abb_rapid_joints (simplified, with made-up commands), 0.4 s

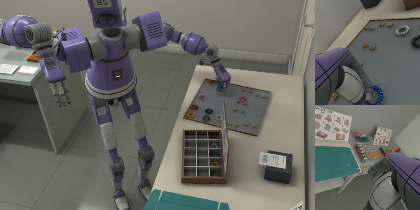R joints 17 126 28 101 116 -71 27, 431 -321 572, 0 0 -100, 100 0 0, 96, tips 15 -12 123, 21 106 124, 4 106 125, -13 107 122. L joints -40 31 52 98 81 -44 -36, 139 571 52, 0 0 -100, -97 -24 0, 0, tips 16 -37 124, 16 -56 125, 7 -44 68, -10 -42 61. Torso joints 490. Base. Camera 1574 -434 1397, -71 30 -64, 43 90 -6
T_ROB_R: MoveAbsJ [17.1,126.1,28.0,100.7,115.9,-71.0,26.5], v10, fine, tool0;
T_ROB_R: g_MoveTo 96.0;
T_ROB_R: Set_thumb [14.9,-12.0,123.1];
T_ROB_R: Set_index [21.1,105.6,124.2];
T_ROB_R: Set_middle [3.9,106.3,125.3];
T_ROB_R: Set_ring [-12.5,106.7,121.6];
T_ROB_L: MoveAbsJ [-40.2,30.6,52.2,98.3,80.9,-43.7,-35.7], v10, fine, tool0;
T_ROB_L: g_MoveTo 0.0;
T_ROB_L: Set_thumb [15.6,-36.7,123.9];
T_ROB_L: Set_index [16.5,-56.3,125.0];
T_ROB_L: Set_middle [6.7,-44.0,68.5];
T_ROB_L: Set_ring [-10.0,-41.7,60.7];
Set_torso [490.1];
Set_base [0.0,0.0,0.0];

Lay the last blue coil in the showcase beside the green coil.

T_ROB_R: MoveAbsJ [17.1,126.2,28.0,100.7,116.0,-70.9,26.5], v10, fine, tool0;
T_ROB_L: MoveAbsJ [-41.9,29.9,52.2,111.5,70.1,-44.9,-19.5], v200, fine, tool0;
T_ROB_L: g_MoveTo 0.4;
T_ROB_L: Set_thumb [15.8,-39.2,123.2];
T_ROB_L: Set_index [16.8,-53.9,124.3];
T_ROB_L: Set_middle [6.7,-43.9,69.1];
T_ROB_L: Set_ring [-10.0,-41.7,60.6];
